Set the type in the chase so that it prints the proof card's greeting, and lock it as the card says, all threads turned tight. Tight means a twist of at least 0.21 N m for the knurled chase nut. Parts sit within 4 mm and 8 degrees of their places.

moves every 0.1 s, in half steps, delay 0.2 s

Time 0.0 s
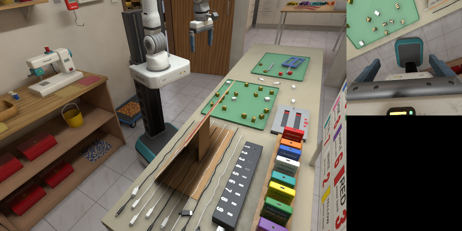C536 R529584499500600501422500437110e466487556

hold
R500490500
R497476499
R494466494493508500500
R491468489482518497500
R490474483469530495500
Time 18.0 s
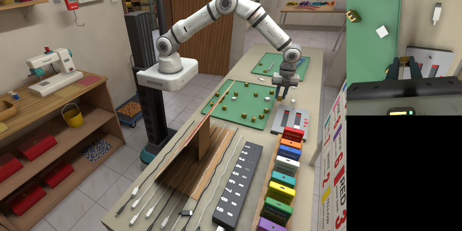C536 R627647464499600501593501464021e560536502

R510504376497518499500
R510512392500516500500
R508516423499512498500
R505518457
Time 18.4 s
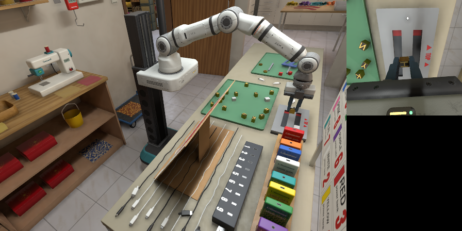C536 R630647437499600500588501453021e560554488

R501510483497502499500
hold
hold
hold
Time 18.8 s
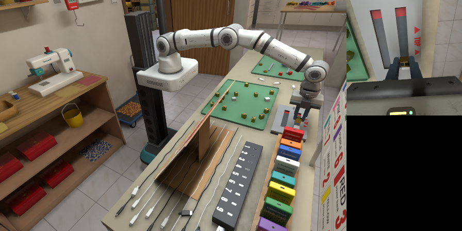C536 R631651426500600500585500448021e561568482

hold
hold
R500508500
R500518500
R499524498
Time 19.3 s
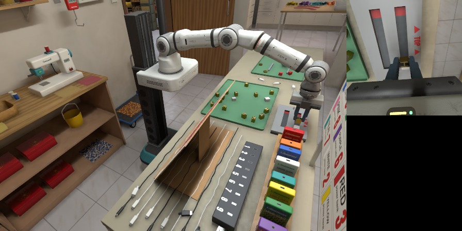C536 R631651426500600500585500448021e561568483

R499520498
R499516498
R499512498
R498510497
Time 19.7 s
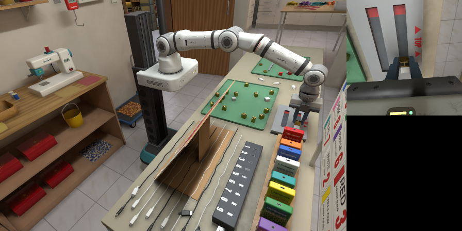C536 R631655426500600500585500448021e561571482

R498506497
R498504497
hold
hold
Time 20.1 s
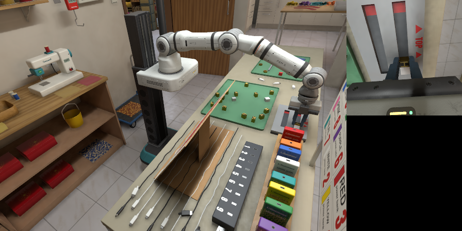C536 R630657425500600500585500448021e561572482

hold
R500500500500500500513
hold
hold
hold
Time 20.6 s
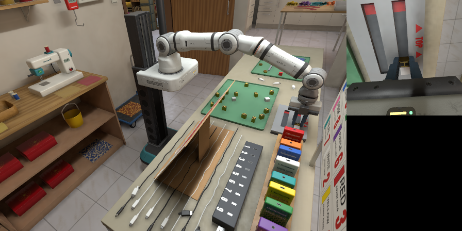C536 R630658425500600500585500448022e561573482

hold
hold
R497492502
R496478505
R487464522500506500500
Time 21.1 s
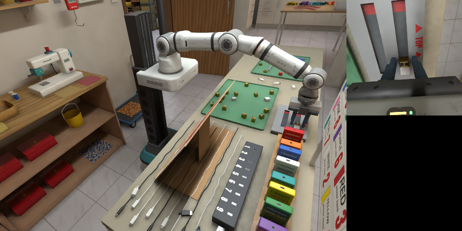C536 R630658425500600500585500448034e561573481

R471460550500514500500
R456466578500522500500
R440480599500528500500
R432494613502534499500
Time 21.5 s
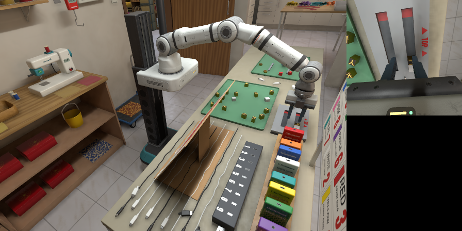C536 R626651432500600500582500443034e560560484

R429500619502536499500
R429500619501538502500
R429500619501538502500
R429500619503536501500
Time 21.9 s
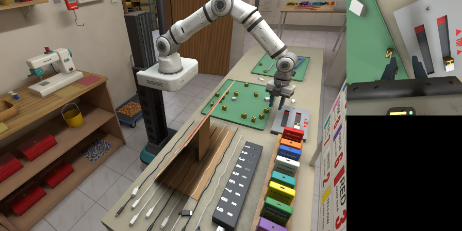C536 R612650454501600500566499425034e554534495

R429500619503536501500
R429502619501538502500
R429502619501538502500
R431504615503536501500
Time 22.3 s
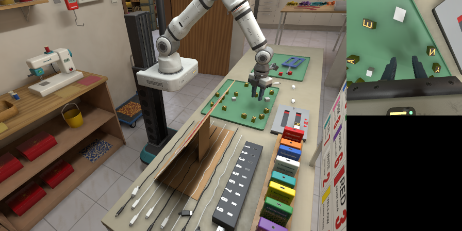C536 R598649478501600500544499410034e548519506

R437508605503532501500
R447516587501528502500
R467520557501520502500
R483520531502510499500
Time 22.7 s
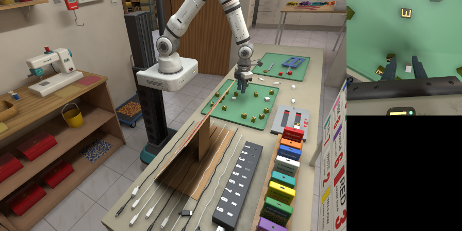C536 R584651501500600500520500402034e543510517

R494512510502504499500
hold
hold
R501510502
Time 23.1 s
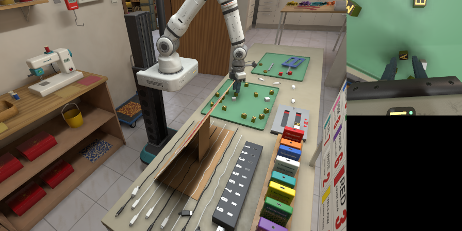C536 R580654507500600500513500401034e544510521

R501522502
R501528502
R500526500
R500516500500498500500
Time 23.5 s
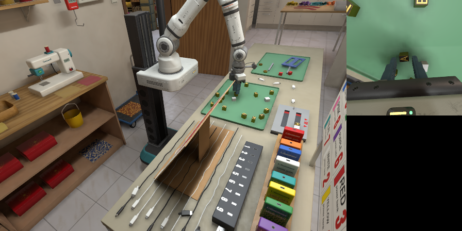C536 R580657507500600500513500401034e546512520

hold
hold
R500498500500500500482
R500500500
hold
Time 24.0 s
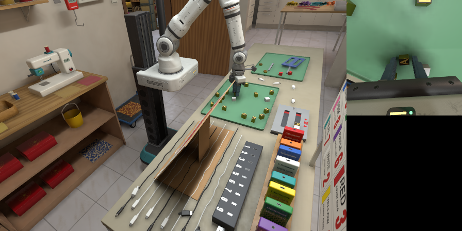C536 R580659507500600500514500401034e549514519

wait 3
R500500500500500500494
hold
hold
R500488500
R502472496500504500500
